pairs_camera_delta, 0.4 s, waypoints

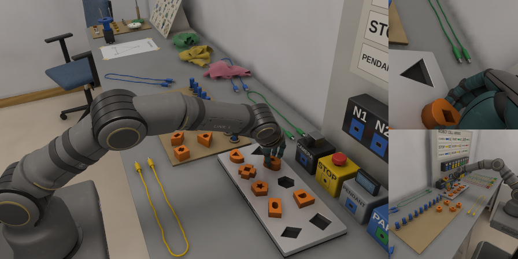R 215 83 902, 6 82 56, 64 -47 61, 25, tips 13 20 104, 21 57 105, 5 57 105. Base. Camera 635, -7 -82 -56

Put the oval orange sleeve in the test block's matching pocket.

position x=+1 y=+6 z=+4 rotation rx=+0.1 ry=+0.1 rz=+0.0 grip=-14 thumb thumb_x=+0 thumb_y=+5 thumb_z=-1 index index_x=+0 index_y=-3 index_z=-1 middle middle_x=+0 middle_y=-3 middle_z=-1 | base forward=+0 left=+0 turn_left=+0.0
